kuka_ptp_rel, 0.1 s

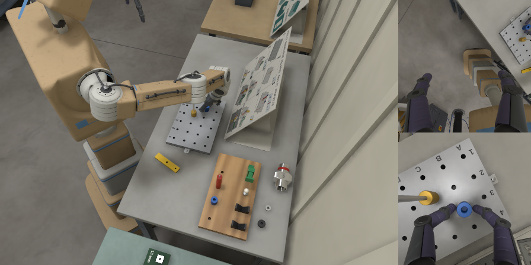R joints 77 12 -115 44 -51 27 120, 473 -171 42, -6 33 -94, 98 18 0, 32, tips 0 -25 146, 0 23 146. L joints 135 28 -107 108 -84 39 -104, 347 219 396, 0 0 -100, 0 -100 0, 126, tips 0 75 146, 0 -74 147. Torso joints 667. Base. Camera -55 -905 1207, 30 46 -84, 84 -55 0

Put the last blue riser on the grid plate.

R: GRIP(39.0)
